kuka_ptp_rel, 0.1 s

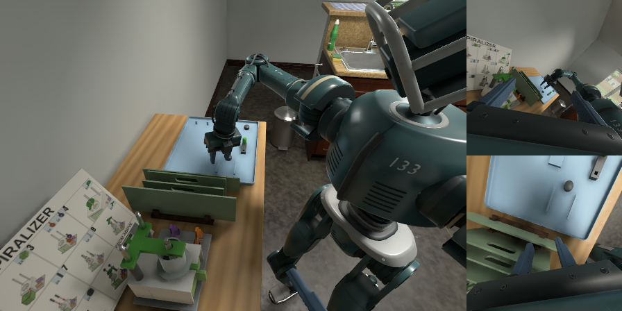R joints 85 92 -89 138 77 -93 -41, 290 -377 151, 5 -19 -98, -100 5 -6, 42. L joints 56 32 -15 88 -58 85 -19, 483 135 423, -7 -99 -10, -91 2 42, 110. Torso joints 459. Base. Camera 537 190 715, -35 -66 -66, -89 46 1

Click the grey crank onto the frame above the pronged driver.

R: PTP_REL {A1 1.97, A2 5.27, A3 -4.37, A4 -0.05, A5 -1.42, A6 1.26, A7 -1.02}
